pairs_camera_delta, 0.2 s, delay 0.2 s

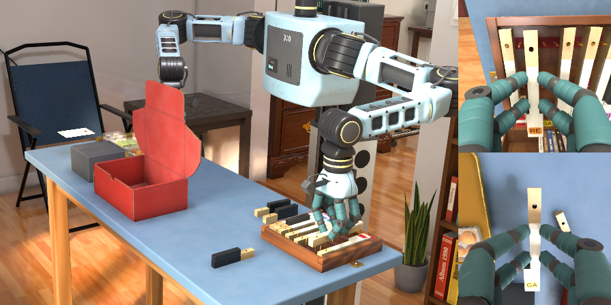R -168 -25 1776, -3 95 31, 61 26 -74, 8, tips 19 -11 131, 19 12 131, -19 12 131, -19 -11 131. L 219 159 1282, 0 94 33, -57 -27 78, 7, tips 19 9 131, 19 -14 131, -19 -12 131, -19 11 131. Base. Camera 595, 3 -95 -31

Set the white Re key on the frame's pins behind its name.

R: position x=+0 y=+0 z=+0 grip=-8 thumb thumb_x=+0 thumb_y=+11 thumb_z=-4 index index_x=+0 index_y=-18 index_z=-8 middle middle_x=+0 middle_y=-18 middle_z=-8 ring ring_x=+0 ring_y=+17 ring_z=-8 | L: position x=+1 y=+14 z=+4 rotation rx=-1.4 ry=-0.4 rz=+1.5 grip=+5 thumb thumb_x=+0 thumb_y=+4 thumb_z=+0 index index_x=+0 index_y=-3 index_z=+0 middle middle_x=+0 middle_y=-3 middle_z=+0 ring ring_x=+0 ring_y=+3 ring_z=+0 | base forward=+0 left=+0 turn_left=+0.0
